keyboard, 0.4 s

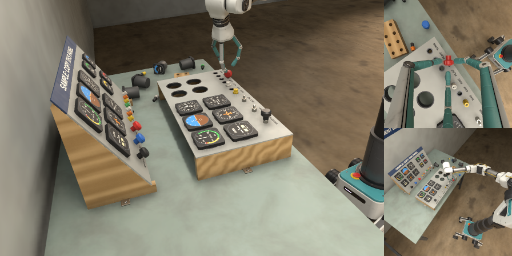R 108 452 1191, 11 93 34, 67 18 -72, 36, tips 0 -25 200, 21 12 199, -21 12 200. Base. Camera 1392, -4 53 85, 100 8 0

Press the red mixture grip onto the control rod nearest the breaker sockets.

> d3 f26 w10
